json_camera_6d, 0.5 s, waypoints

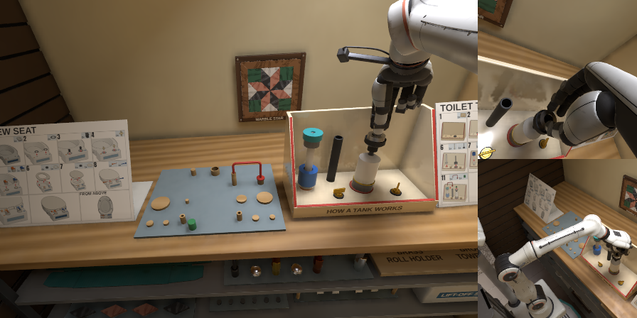R 370 -88 630, 12 82 56, 49 -54 69, 18, tips 22 47 177, 34 85 178, 9 87 178, -14 57 94, -30 56 85. Base. Camera 531, -5 -84 -54
{"arm": {"position": [0.370, -0.088, 0.630], "rotation": [-0.863, -0.190, 0.468, 0.490, -0.537, 0.687], "gripper": 0.018, "thumb": [0.022, 0.047, 0.177], "index": [0.034, 0.085, 0.178], "middle": [0.009, 0.087, 0.178], "ring": [-0.014, 0.057, 0.094], "little": [-0.030, 0.056, 0.085]}, "base": [0.000, 0.000, 0.000]}

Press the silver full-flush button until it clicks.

{"arm": {"position": [0.370, -0.086, 0.630], "rotation": [-0.867, -0.224, 0.445, 0.491, -0.531, 0.690], "gripper": 0.009, "thumb": [0.022, 0.051, 0.177], "index": [0.033, 0.081, 0.178], "middle": [0.009, 0.081, 0.178], "ring": [-0.014, 0.057, 0.094], "little": [-0.030, 0.056, 0.085]}, "base": [0.000, 0.000, 0.000]}
